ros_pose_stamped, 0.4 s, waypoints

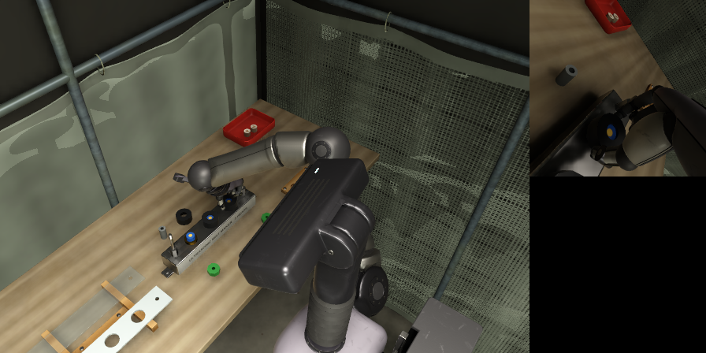R 492 -241 63, 0 1 -100, 8 -100 -1, 25, tips 13 12 104, 13 62 105, 5 38 53, -8 36 47. Base. Camera -101 347 977, 44 -55 -71, -79 -62 -1
pose: {position: {x: 0.4920, y: -0.2410, z: 0.0627}, orientation: {x: -0.999, y: -0.040, z: 0.000, w: 0.004}}
gripper: {position: 0.0247}
thumb: {thumb_x: 0.0127, thumb_y: 0.0125, thumb_z: 0.1044}
index: {index_x: 0.0129, index_y: 0.0617, index_z: 0.1051}
middle: {middle_x: 0.0051, middle_y: 0.0379, middle_z: 0.0526}
ring: {ring_x: -0.0082, ring_y: 0.0359, ring_z: 0.0467}
base: {forward: 0.0000, left: 0.0000, turn_left: 0.000}

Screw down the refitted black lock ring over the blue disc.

pose: {position: {x: 0.4904, y: -0.2401, z: 0.0626}, orientation: {x: -0.889, y: 0.458, z: 0.002, w: -0.002}}
gripper: {position: 0.0097}
thumb: {thumb_x: 0.0134, thumb_y: 0.0345, thumb_z: 0.0996}
index: {index_x: 0.0149, index_y: 0.0438, index_z: 0.1001}
middle: {middle_x: 0.0051, middle_y: 0.0375, middle_z: 0.0528}
ring: {ring_x: -0.0082, ring_y: 0.0355, ring_z: 0.0468}
